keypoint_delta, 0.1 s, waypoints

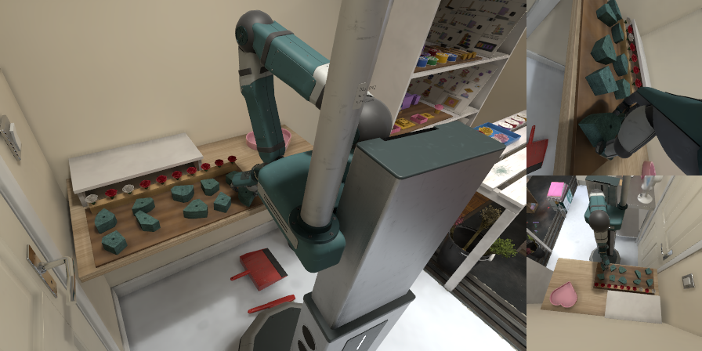R -25 690 784, 11 90 41, -96 0 27, 37, tips 15 11 124, 15 82 125, 6 44 71. Base. Camera 734, 3 61 79, 100 -6 0

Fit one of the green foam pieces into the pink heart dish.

R503491531487518429509518455t501502500i500498500m500500500
